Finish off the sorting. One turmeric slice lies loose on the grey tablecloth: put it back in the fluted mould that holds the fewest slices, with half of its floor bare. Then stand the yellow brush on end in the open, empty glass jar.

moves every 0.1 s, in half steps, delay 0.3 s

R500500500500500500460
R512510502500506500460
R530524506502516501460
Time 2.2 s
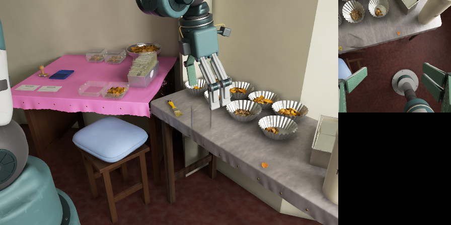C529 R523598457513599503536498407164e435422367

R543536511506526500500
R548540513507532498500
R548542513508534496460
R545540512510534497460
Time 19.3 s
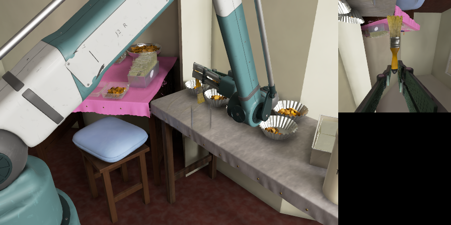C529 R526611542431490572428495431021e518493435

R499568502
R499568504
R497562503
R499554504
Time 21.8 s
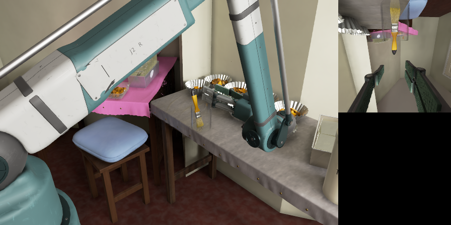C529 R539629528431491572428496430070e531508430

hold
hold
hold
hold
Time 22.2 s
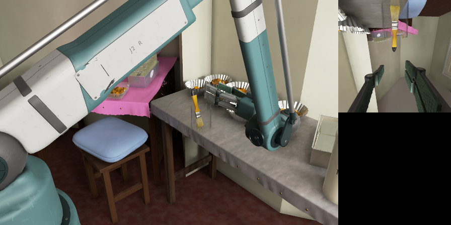C529 R541627527431490572428496430070e531507429

hold
hold
hold
hold
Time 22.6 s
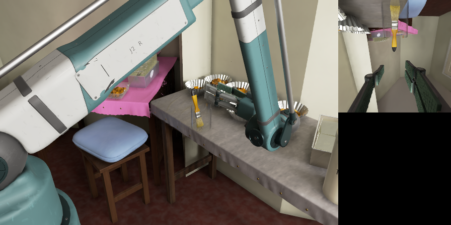C529 R541627527431490572428496430070e531507429

hold
hold
hold
hold
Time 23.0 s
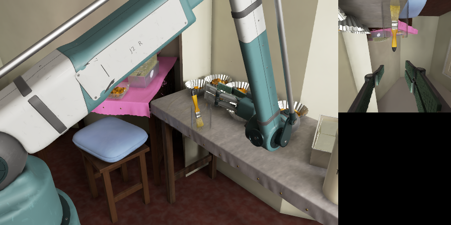C529 R540627527431490572428496430070e531507429

done
